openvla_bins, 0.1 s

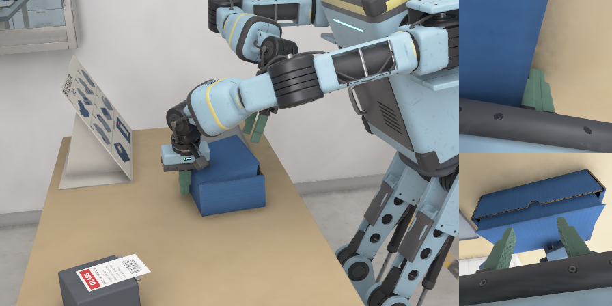R 54 -48 1612, -30 92 27, 25 34 -91, 60. L -111 88 1616, -6 82 57, -97 10 -24, 0. Base. Camera 1487, -5 -93 -36

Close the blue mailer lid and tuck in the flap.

122 130 127 129 130 122 139 128 127 128 128 128 128 7 128 128 128
